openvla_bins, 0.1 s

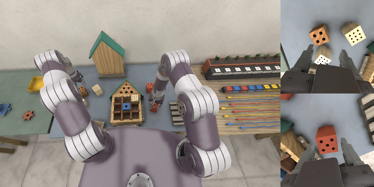R 106 76 917, 0 49 87, 95 26 -15, 65. L -432 -60 920, 0 49 87, 99 10 -6, 65. Base. Camera 1751, 0 -49 -87

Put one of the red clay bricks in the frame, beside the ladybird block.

128 130 131 128 128 128 177 128 128 128 128 128 128 176 128 128 128
